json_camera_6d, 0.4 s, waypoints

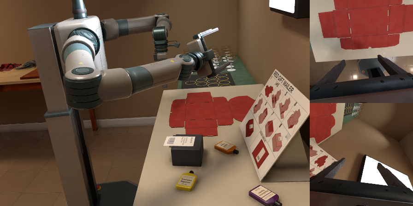R 254 -215 1150, 64 -38 67, -37 -91 -16, 128. L 54 -117 1613, 11 93 36, -4 36 -93, 128. Base. Camera 632, -11 -93 -36
{"right": {"position": [0.254, -0.215, 1.150], "rotation": [-0.676, 0.146, 0.722, -0.371, -0.914, -0.164], "gripper": 0.128}, "left": {"position": [0.054, -0.117, 1.613], "rotation": [0.994, -0.084, -0.077, -0.041, 0.364, -0.931], "gripper": 0.128}, "base": [0.000, 0.000, 0.000]}

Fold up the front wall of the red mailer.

{"right": {"position": [0.335, -0.134, 1.162], "rotation": [-0.367, -0.782, 0.504, 0.427, -0.623, -0.655], "gripper": 0.128}, "left": {"position": [0.054, -0.117, 1.613], "rotation": [0.994, -0.084, -0.077, -0.041, 0.363, -0.931], "gripper": 0.128}, "base": [0.000, 0.000, 0.000]}
